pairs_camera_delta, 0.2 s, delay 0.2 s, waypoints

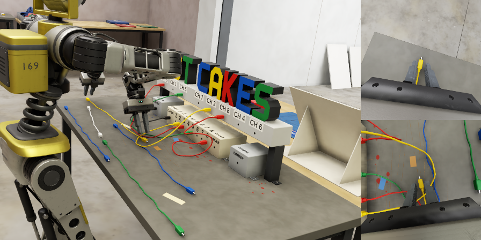R -143 39 1505, 21 97 -12, -83 11 -55, 21. L -461 -137 1959, -35 67 66, 83 -10 55, 21. Base. Camera 557, 8 -95 -31

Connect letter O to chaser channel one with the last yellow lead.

R: position x=+4 y=+24 z=+3 rotation rx=+0.1 ry=-1.1 rz=-0.3 | L: position x=-2 y=+22 z=+9 | base forward=+1 left=+0 turn_left=+0.0
